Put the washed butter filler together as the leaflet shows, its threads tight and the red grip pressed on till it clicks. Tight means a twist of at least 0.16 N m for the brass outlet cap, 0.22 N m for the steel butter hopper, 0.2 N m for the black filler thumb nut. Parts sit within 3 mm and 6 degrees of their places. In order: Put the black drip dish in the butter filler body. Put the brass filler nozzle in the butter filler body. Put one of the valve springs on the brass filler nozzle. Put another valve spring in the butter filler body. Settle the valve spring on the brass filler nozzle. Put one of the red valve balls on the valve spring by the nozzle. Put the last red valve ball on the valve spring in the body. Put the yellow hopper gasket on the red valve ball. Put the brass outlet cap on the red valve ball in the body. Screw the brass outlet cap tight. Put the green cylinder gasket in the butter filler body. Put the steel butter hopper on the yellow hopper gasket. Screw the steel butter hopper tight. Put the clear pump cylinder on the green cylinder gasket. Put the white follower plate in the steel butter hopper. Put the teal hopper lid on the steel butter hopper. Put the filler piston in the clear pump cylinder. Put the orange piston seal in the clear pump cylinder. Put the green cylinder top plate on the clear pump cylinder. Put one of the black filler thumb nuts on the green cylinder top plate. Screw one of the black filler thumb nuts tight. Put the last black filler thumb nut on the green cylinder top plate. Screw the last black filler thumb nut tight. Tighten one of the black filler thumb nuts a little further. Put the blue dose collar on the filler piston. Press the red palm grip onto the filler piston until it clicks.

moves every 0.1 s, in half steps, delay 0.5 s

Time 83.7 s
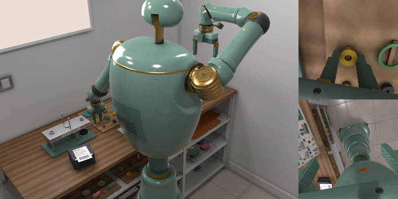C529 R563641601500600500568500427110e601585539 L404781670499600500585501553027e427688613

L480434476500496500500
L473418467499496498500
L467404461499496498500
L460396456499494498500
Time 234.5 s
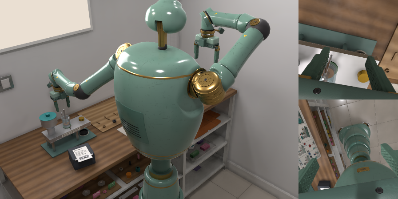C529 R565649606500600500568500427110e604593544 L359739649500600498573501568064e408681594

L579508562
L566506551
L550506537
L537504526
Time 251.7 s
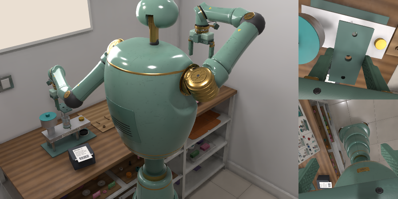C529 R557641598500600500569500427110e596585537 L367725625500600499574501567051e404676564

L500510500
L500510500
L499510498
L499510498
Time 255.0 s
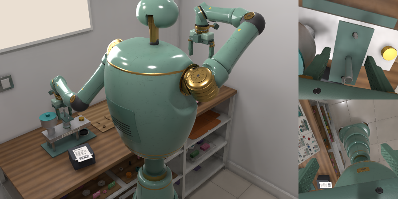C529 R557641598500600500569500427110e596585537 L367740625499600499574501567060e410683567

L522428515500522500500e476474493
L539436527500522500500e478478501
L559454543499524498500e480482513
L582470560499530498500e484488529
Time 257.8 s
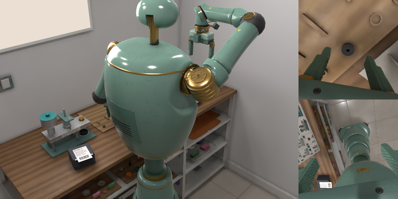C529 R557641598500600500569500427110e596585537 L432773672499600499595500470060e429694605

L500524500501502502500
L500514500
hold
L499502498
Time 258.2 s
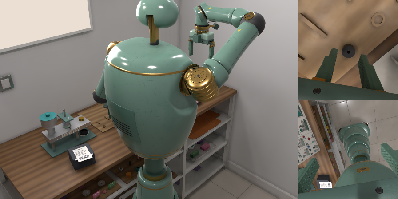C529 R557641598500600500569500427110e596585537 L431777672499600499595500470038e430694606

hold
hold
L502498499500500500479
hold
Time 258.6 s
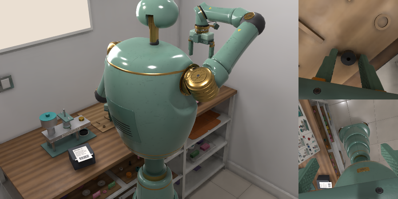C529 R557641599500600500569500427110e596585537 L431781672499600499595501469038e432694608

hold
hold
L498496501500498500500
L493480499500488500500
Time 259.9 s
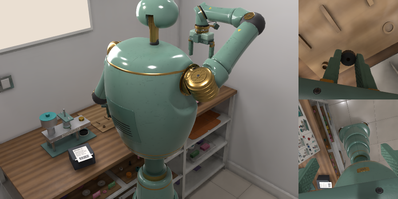C529 R557641598500600500569500427110e596585537 L425767672499600500600501506024e427694601

L427434435497414499500
L428452421497414499500e504510466
L430472408498414501500e487502441
L433486400498412501500e460486413
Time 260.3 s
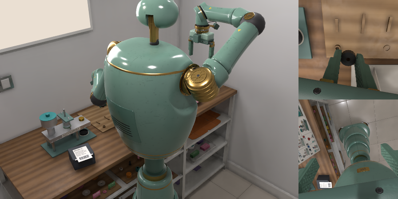C529 R557641599500600500569500427110e596585537 L412745670499600500577501564024e427695599

L434494394499412498500e464482408
L438498393499414498500e490490422
L443498397500418500500e504496436
L447498406498422501500e506496447
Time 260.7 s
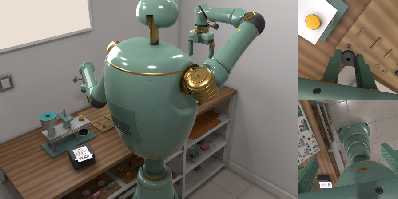C529 R557641598500600500569500427110e596585537 L397732655500600500524500597024e426696590

L456496422498438501500e503496460
L465496439498454501500e503496471
L479506466500476500500
L493516488500492500500
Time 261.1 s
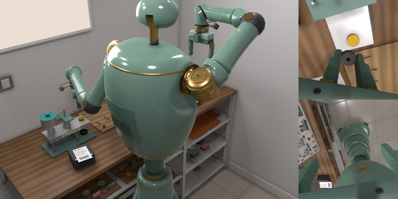C529 R557641598500600500569500427110e596585537 L385731636500600500468500595024e422693576

hold
L501504502
hold
hold
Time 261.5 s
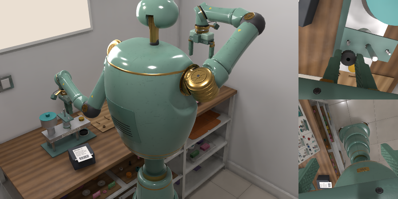C529 R557641598500600500569500427110e596585537 L376730619499600499429500570024e423693567

hold
L500504500
L500508500
L499510498
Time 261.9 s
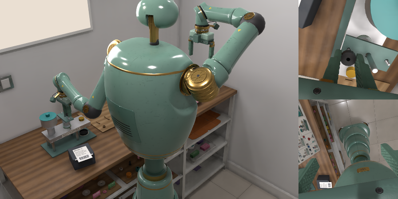C529 R557641599500600500569500427110e596585537 L375732617499600499426500568024e424693567

L499510498
L500510500
L500510500
L500510500
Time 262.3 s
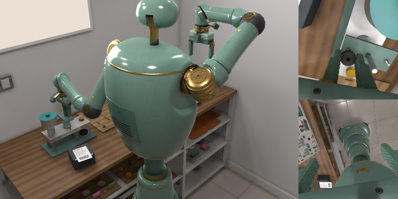C529 R557641598500600500569500427110e596585537 L375733617499600499426500568024e424693567

L500508500
L500506500
L500504500
hold
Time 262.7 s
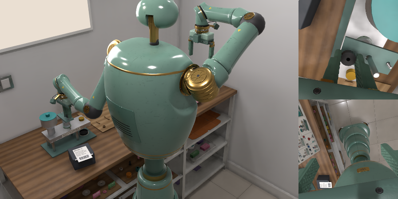C529 R557641598500600500569500427110e596585537 L375735617499600499426500568024e425694567

hold
L500502500500548500500
L499502498500596500500e486488482
L499502498500618500500
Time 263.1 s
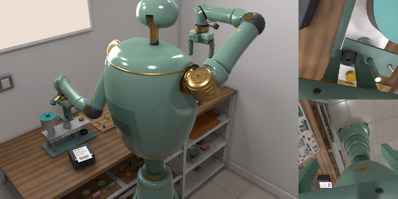C529 R557641598500600500569500427110e596585537 L375736617499600499426500568024e425694568

L499502498500618500500
L499502498500618500500e484486483
L499502498500620500500
L499502498500620500500
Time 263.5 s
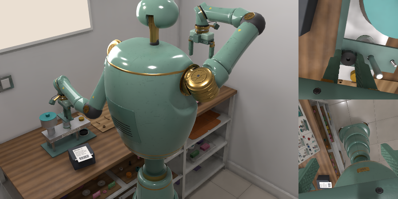C529 R557641598500600500569500427110e596585537 L375736617499600499453501588024e424693566

L499502498500618500500e487486489
L499502498500618500500
L499502498500618500500e489488492
L499502498500618500500
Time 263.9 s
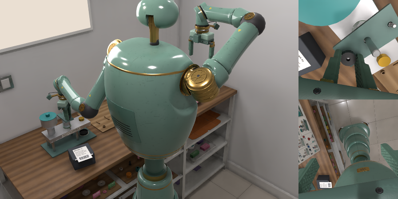C529 R557641598500600500569500427110e596585537 L374736617499600499538501593024e420689562

L499502498500618500500e489490492
L499502498498620501500
L499502498498620501500e490490494
L499502498500618500500
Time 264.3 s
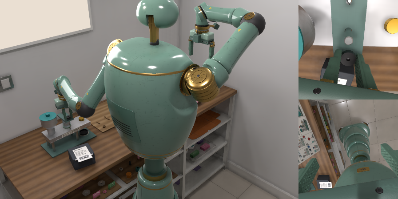C529 R557641598500600500569500427110e596585537 L374737617499600499595501531024e417686559

L499502498500618500500e492490493
L499502498500618500500
L499502498498618501500e493490495
L499502498500618500500
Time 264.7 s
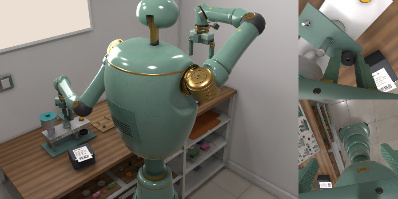C529 R557641598500600500569500427110e596585537 L375737617499600499585501447024e415684557

L499502498500620500500e494492497
L499502498500620500500
L499502498500618500500e494492497
L499502498500618500500
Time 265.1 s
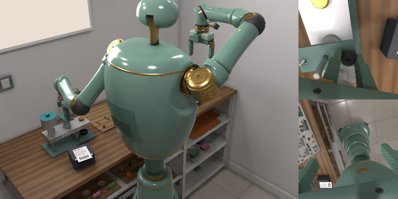C529 R557641598500600500569500427110e596585537 L375737617499600499514499401024e413681556

L499502498500610500500e495494496
L499502498500570500500
L499502498500526500500
hold
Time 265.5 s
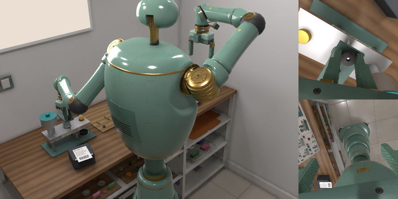C529 R557641598500600500569500427110e596585537 L375737617499600499433499426024e411679555

hold
L499502498500500500510
hold
hold
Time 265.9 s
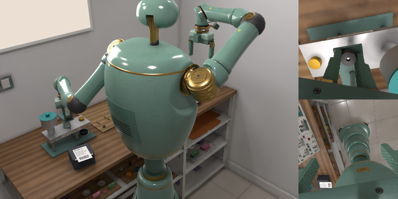C529 R557641598500600500569500427110e596585537 L374737617499600499405499469024e410678554

hold
L500498500500492500500
L500498500498454501500
L500496500498412501500e504506503
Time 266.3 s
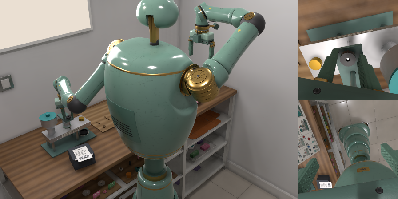C529 R557641598500600500569500427110e596585537 L374737617499600500404499471034e410678554

L500496500500390500500
L502498499500386500500e509510504
L500500500500388500500
L500500500500388500500e510510506
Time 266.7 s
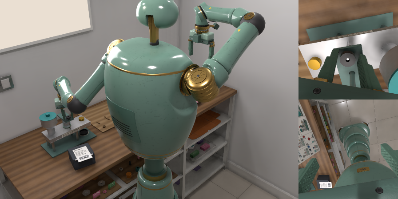C529 R557641598500600500569500427110e596585537 L374737617499600499409499458034e410678554

L500500500500386500500
L500500500500386500500e509512504
L500500500500388500500
L500498500498388501500e508512507
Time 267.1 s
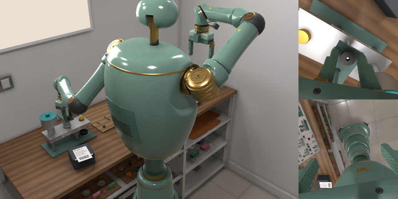C529 R557641598500600500569500427110e596585537 L374737617499600499469499405034e411679555

L499498498498386501500
L500500500500386500500e511512508
L500500500500388500500
L500500500500388500500e511512508
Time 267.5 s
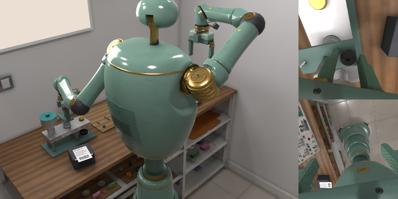C529 R557641598500600500569500427110e596585537 L374737617499600500540500408034e413681556

L500500500500388500500
L502500499500386500500e512514510
L500498500500386500500
L500500500500388500500e513514511
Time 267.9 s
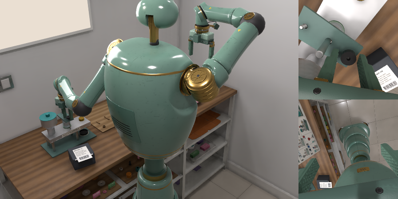C529 R557641598500600500569500427110e596585537 L374737617499600499598501478034e415684557

L499500498500388500500
L500500500500388500500e516514512
L500500500500388500500
L500500500500386500500e517516516
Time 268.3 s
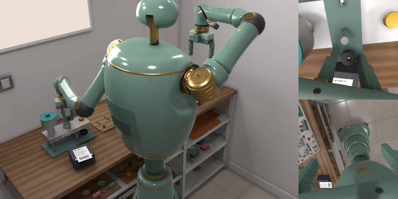C529 R557641598500600500569500427110e596585537 L375737617499600499587502549034e417686559

L502500499500386500500
L500498500500388500500e518516517
L500500500500388500500
L500500500500394500500
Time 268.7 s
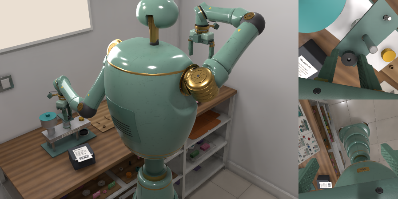C529 R557641598500600500569500427110e596585537 L374737617499600499513501599034e420689562

L500500500500432500500
L500498500
hold
hold
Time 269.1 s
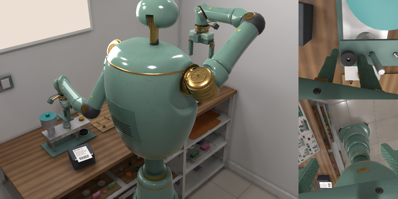C529 R557641598500600500569500427110e596585537 L374736617499600499444500583034e423692564

L500500500500500500483
hold
hold
hold
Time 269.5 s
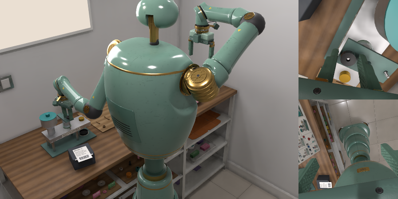C529 R557641598500600500569500427110e596585537 L374737617499600499416500554034e425693567

L500500500500508500500
L500500500500546500500e497498495
L500500500500586500500
L500500500500606500500
L500500500500612500500e485486481
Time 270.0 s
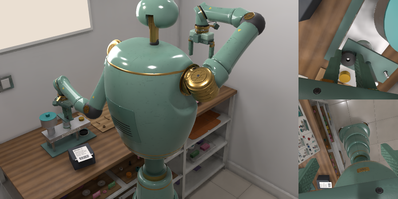C529 R557641598500600500569500427110e596585537 L374737617499600499416500554024e425693567

L502500499500612500500
L502500499500612500500
L501500497500612500500e488486486
L501500497500610500500
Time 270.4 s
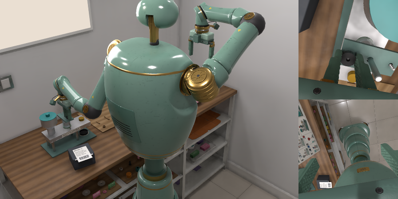C529 R557641598500600500569500427110e596585537 L374737617499600499437500578023e424692565

L501500497500610500500e490488490
L501500497500612500500
L501500497500612500500e490490490
L501500497500612500500
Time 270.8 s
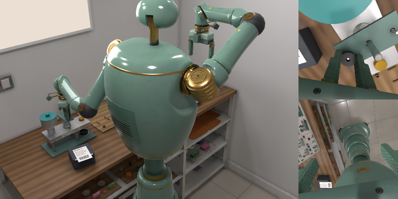C529 R557641599500600500569500427110e596585537 L374737617499600499524501597023e419688561

L501500497500612500500e491490491
L501500497500612500500
L501500497499612498500e490488494
L498500496499612498500
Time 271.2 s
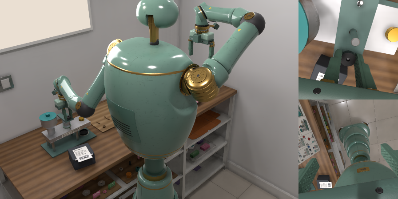C529 R557641599500600500569500427110e596585537 L374737617499600499587502548023e417686559

L498500496500612500500e493490495
L498500496500612500500
L498500496500612500500e493490495
L499500498500612500500
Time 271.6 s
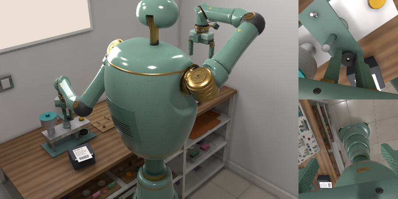C529 R557641599500600500569500427110e596585537 L375737617499600499595501469023e415683557

L499500498500612500500e493492495
L499500498500610500500
L497500499501610502500e494492497
L497500499501604502500
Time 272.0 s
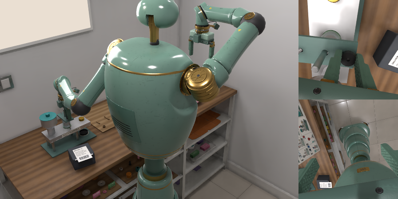C529 R557641599500600500569500427110e596585537 L375737617499600500551500414023e413681556

L497500499500568500500
hold
hold
hold
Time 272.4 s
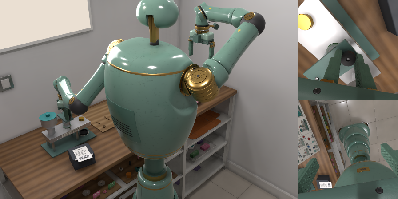C529 R557641598500600500569500427110e596585537 L375737617500600499471499404023e411679555

L497500499500500500511
hold
hold
L500500500501498502500
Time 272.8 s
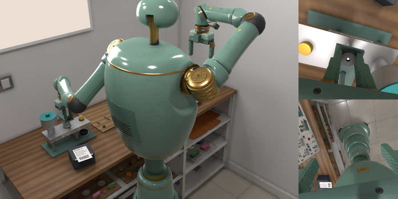C529 R557641598500600500569500427110e596585537 L375737617499600499429499430023e410678555

L502500499501490502500
L502498499500454500500e506510503
L500498500500414500500
L500500500500392500500e507510505
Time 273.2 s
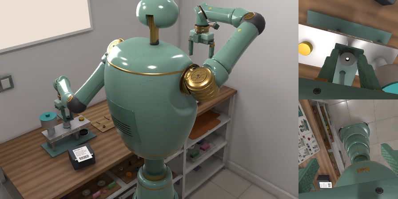C529 R557641598500600500569500427110e596585537 L374737617499600499428499430034e410678555

L500500500500388500500
L500500500500388500500e508512507
L500500500500388500500
L500500500500388500500e510512506
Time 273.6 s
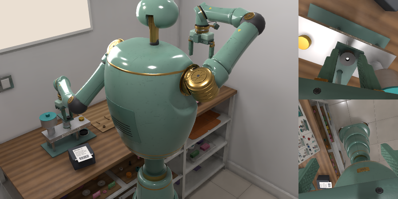C529 R557641598500600500569500427110e596585537 L374737617499600499446499416034e411679555

L500498500500390500500
L500500500500390500500e511512508
L500500500499388498500
L502500499499388498500e509512509
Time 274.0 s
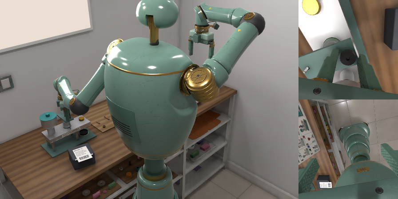C529 R557641598500600500569500427110e596585537 L374737617499600499535500406034e413681556

L500498500500388500500
L500500500500388500500e514514509
L500500500500388500500
L500500500500388500500e513514511
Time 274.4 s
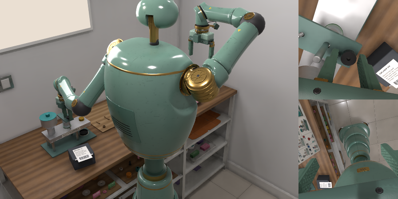C529 R557641598500600500569500427110e596585537 L374737617499600499592501461034e415683557

L499500498500390500500
L502500499500388500500e513514511
L502500499499388498500
L500498500500388500500e515514515
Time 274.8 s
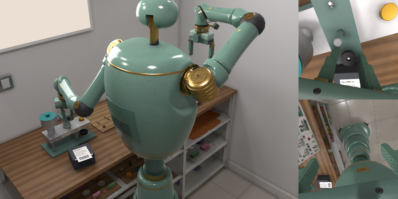C529 R557641598500600500569500427110e596585537 L374737617499600500591501542034e417686559

L500498500500388500500
L500500500500390500500e518516517
L499500498500390500500
L500500500500388500500e518518520
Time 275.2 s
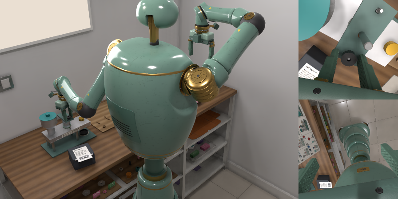C529 R557641598500600500569500427110e596585537 L375737617499600499531501595034e420689561

L500500500500396500500
L500500500500434500500
hold
L500498500500496500500
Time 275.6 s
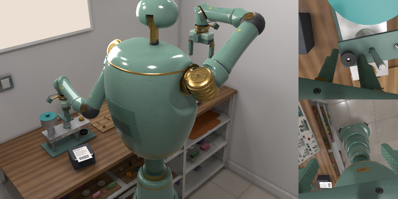C529 R557641598500600500569500427110e596585537 L374737617499600499461500592034e422691563

hold
hold
L500500500500500500483
hold
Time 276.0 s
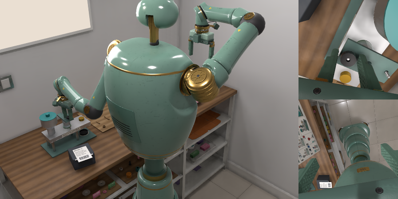C529 R557641599500600500569500427110e596585537 L374737617499600499416500554034e425694567

hold
hold
L500500500500508500500
L500500500500546500500
L500500500500586500500e488488486
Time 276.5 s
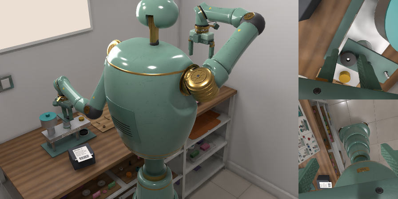C529 R557641598500600500569500427110e596585537 L374737617499600499416500554025e425694567

L499500498500606500500
L499500498500610500500
L501500497500612500500e484486483
L501500497500612500500
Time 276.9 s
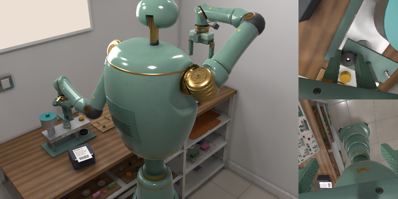C529 R557641598500600500569500427110e596585537 L374737617499600499424500565024e424693566

L501500497500612500500
L501500497500612500500e487488489
L501500497500612500500
L501500497500612500500e490488490
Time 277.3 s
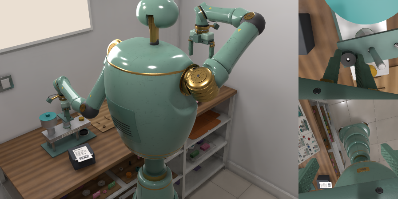C529 R557641599500600500569500427110e596585537 L374737617499600499493501600024e421690562

L501500497500612500500
L501500497500612500500e491488491
L501500497500612500500
L501500497500612500500e490490494
